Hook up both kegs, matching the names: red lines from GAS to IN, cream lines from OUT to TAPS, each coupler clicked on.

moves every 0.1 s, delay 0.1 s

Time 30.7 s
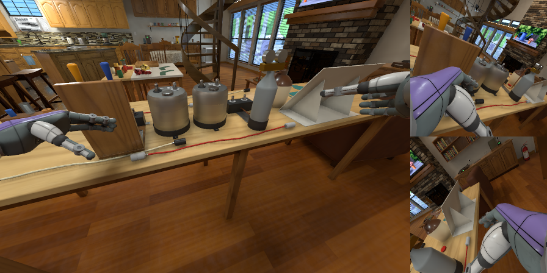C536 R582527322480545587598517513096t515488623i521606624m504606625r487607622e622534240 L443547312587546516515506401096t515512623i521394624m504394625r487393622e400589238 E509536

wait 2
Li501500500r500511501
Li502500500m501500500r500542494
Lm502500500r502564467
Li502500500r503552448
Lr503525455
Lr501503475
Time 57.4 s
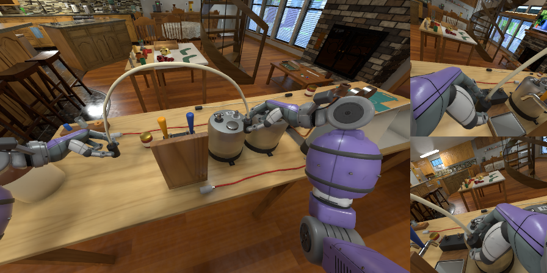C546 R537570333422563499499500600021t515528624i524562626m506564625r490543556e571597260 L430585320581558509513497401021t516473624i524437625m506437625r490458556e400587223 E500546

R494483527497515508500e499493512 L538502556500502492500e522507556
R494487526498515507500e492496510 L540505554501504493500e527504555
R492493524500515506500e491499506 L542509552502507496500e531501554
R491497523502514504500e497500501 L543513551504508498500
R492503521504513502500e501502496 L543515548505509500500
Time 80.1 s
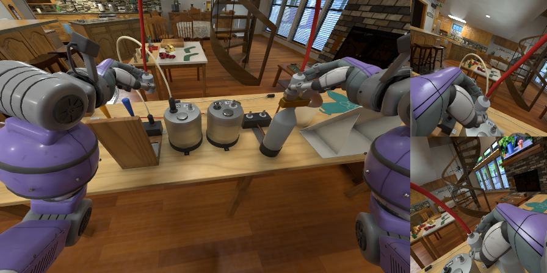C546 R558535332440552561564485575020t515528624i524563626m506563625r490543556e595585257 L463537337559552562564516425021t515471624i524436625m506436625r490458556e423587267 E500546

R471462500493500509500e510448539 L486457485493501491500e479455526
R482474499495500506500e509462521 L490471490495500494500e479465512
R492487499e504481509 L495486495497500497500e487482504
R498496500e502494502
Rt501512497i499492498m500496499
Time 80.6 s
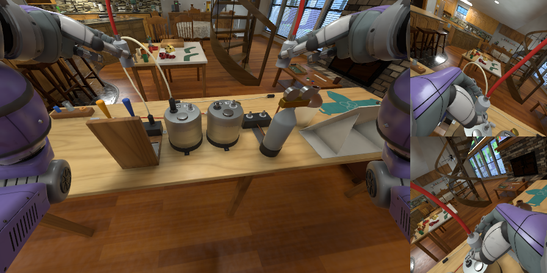C546 R547521331434550556565500576020t516528624i524563626m506563625r490543556e598563276 L457521332566550556564501423021t515471624i524436625m506436625r490458556e415568280 E500546

hold
hold
Rm500495498
hold
hold
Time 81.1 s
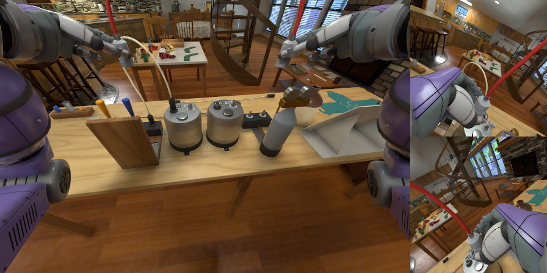C546 R547521331434550556565500576021t515528624i524563626m506564625r490543556e598563276 L457521332566550556564501423021t515471624i524436625m506436625r490458556e415568280 E500546

hold
hold
hold
hold
hold
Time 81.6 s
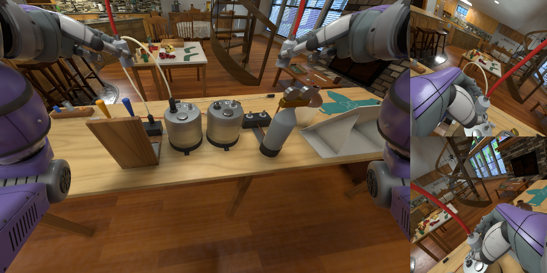C546 R547521331434550556565500576021t515528624i524563626m506564625r490543556e598563276 L458521332566550556564501423021t515471624i524436625m506436625r490458556e415568280 E500546

Lt503486496m499509497r500499500
hold
hold
hold
hold
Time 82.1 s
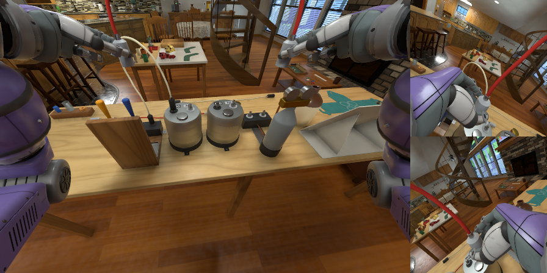C546 R547521331434550556565500576021t515528624i524563626m506564625r490543556e598563276 L458521332566550556564501423021t517472624i524436625m505437625r490457556e415568280 E500546

Lt500485496m500507497
hold
hold
E508499
E529498
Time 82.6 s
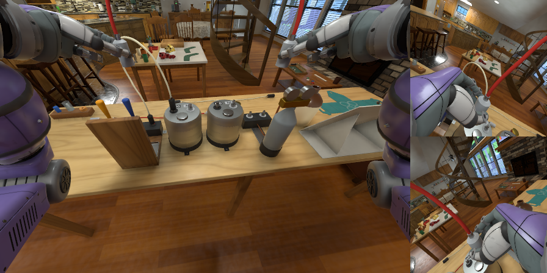C546 R547521331434550556565500576021t515528624i524563626m506564625r490543556e598563276 L458521332566550556564501423021t516472624i524436625m506437625r490457556e415568280 E500546

E559496
E592493
E621491
Lt499485496 E642489
E653488
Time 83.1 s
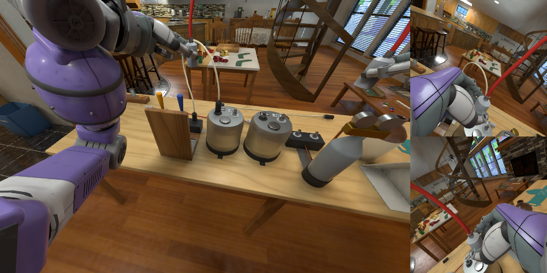C544 R585522305462550578590500544021t515528624i524563626m506564625r490543556e609564234 L502522341583550525529501404021t516472624i524436625m506437625r490457556e443568310 E523544

E652488
E642489
E621490
E591493
E555495
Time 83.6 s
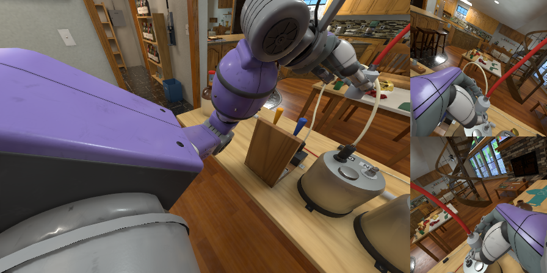C541 R615523227525550583596500471021t515528624i524563626m506564625r490543556e585565159 L580523310578550462455501411021t515472624i524436625m506436625r490457556e515570328 E567541

hold
hold
hold
hold
hold
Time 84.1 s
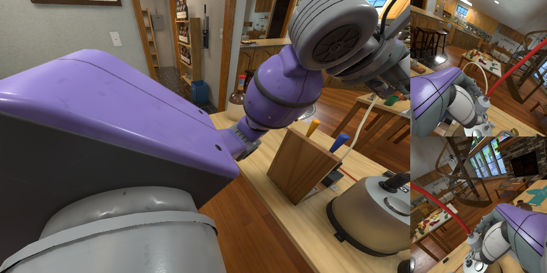C540 R614523212536550579591500458021t515528624i524563626m506564625r490543556e574565148 L590523298572550451444501417021t515472624i524436625m506436625r490457556e529570325 E574540

hold
hold
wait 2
B500502503
B499506508
B497510514
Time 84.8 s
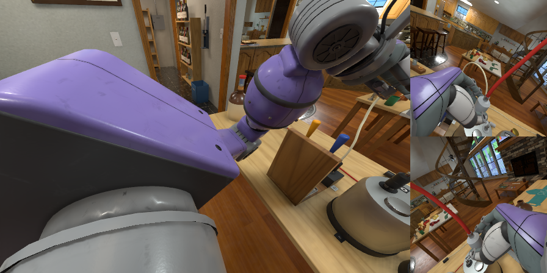C540 R614523212536550579591500458021t515528624i524563626m506564625r490543556e574565148 L590523298572550451443501418021t515472624i524436625m506436625r490457556e529570325 E574540

B496514520
B495518525
B493523531
B492526536
B492529541
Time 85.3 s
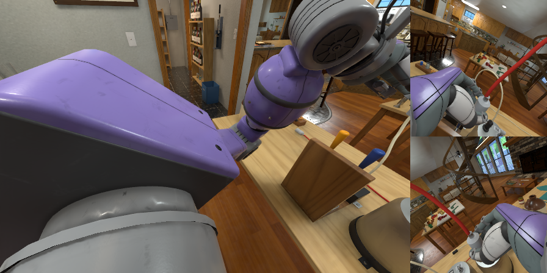C540 R614523212536550579591500458021t515528624i524563626m506564625r490543556e574565148 L590523298572550451443501417021t515472624i524436625m506436625r490457556e528570325 E574540

B491531544
B490534548
B489536551
B488537553
B488537553
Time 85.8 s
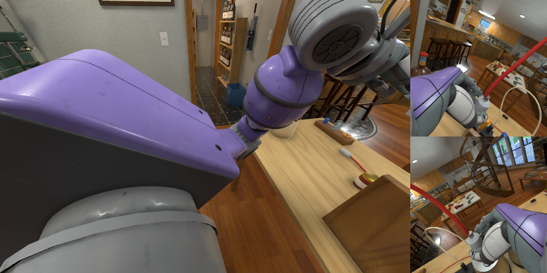C540 R614523212536550579591500458021t515528624i524563626m506564625r490543556e574565148 L590523298572550451443501418021t515472624i524436625m506436625r490457556e529570325 E574540

B488538553
B488538554
B489537553
B489537553
B490535549
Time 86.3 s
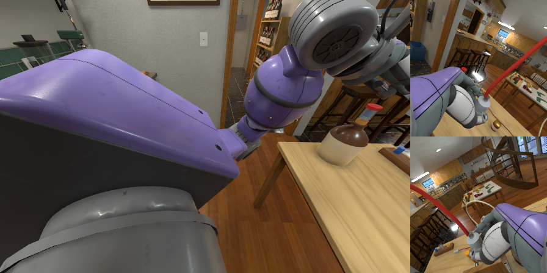C540 R614523212536550579591500458021t515528624i524563626m506564625r490543556e574565148 L590523298572550451443501418021t515472624i524436625m506436625r490457556e529570325 E574540

B490533546
B491530542
B492527539
B493524535
B494520529
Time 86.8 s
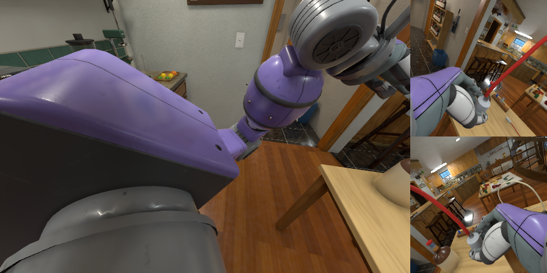C540 R614523212536550579591500458021t515528624i524563626m506564625r490543556e574565148 L590523298572550451443501418021t515472624i524436625m506436625r490457556e529570325 E575540

B495517524
B496513518
B498509512
B499505506
B502502503
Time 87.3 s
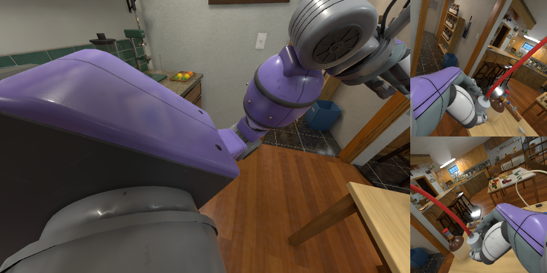C540 R614523212536550578591500458021t515528624i524563626m506564625r490543556e575565148 L590523298572550451443501418021t515472624i524436625m506436625r490457556e529570325 E575540

B507502504
B514504508
Rt500512497i499492497 B520508512
B527511516
R501500502 B532513520
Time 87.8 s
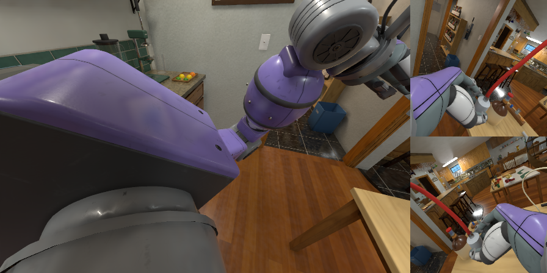C540 R614523212536550579591500458021t515528624i524563626m506564625r490543556e575565148 L590523298572550451443501418021t515472624i524436625m506436625r490457556e529570325 E575540

B538515524
B544517527
B549519530
L502501502 B553521533
Rt503512497 B557524536
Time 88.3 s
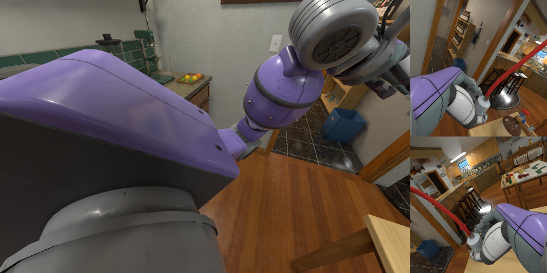C540 R614523212536550579591500458020t514528624i524562625m506564625r490543556e574565148 L590523298572550451443501417021t515472624i524436625m506436625r490457556e529570325 E575540

B560525537
B563526539
B565527541
B567527542
B569528543
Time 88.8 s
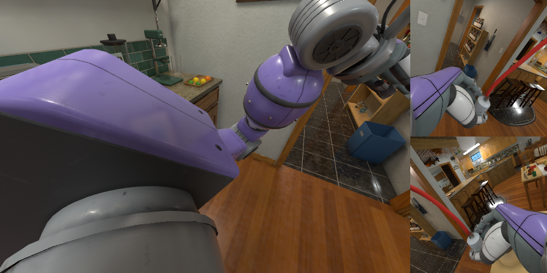C540 R614523212536550579591500458021t515527624i524562625m506564625r490543556e574565148 L590523298572550451444501417021t515472624i524436625m506436625r490457556e529570325 E574540

B569529543
B567528542
B566528542
B565527541
B565526540
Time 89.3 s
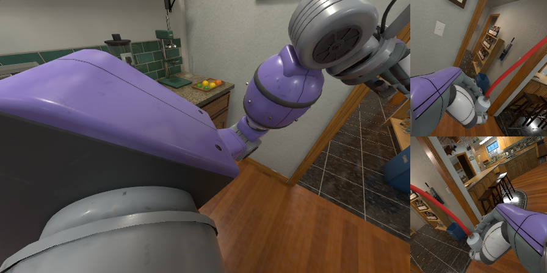C540 R614523212536550579591500458021t515527624i524562625m506564625r490543556e574565148 L590523298572550451444501417021t515472624i524436625m506436625r490457556e528570325 E574540

B562525538
B559524537
Lt502486496 B554522534
B550520531
B545518528
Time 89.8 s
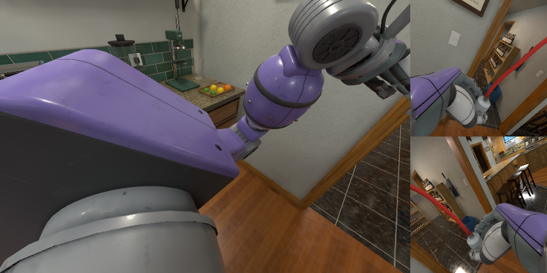C540 R614523212536550579591500458021t515527624i524562625m506564625r490543556e574565148 L590523298572550451443501418021t515472624i524436625m506436625r490457556e528570325 E574540

B540516525
B535514522
B530512518
B523509514
B517506511
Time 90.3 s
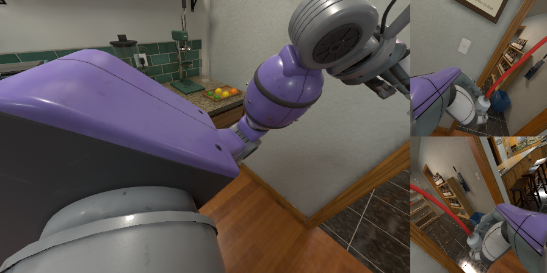C540 R614523212536550578591500458021t515527624i524562625m506564625r490543556e574565147 L590523298572550451443500418021t515472624i524436625m506437625r490457556e528570325 E574540

B510503507
B505501502
B503500498
B506500495
B511501491
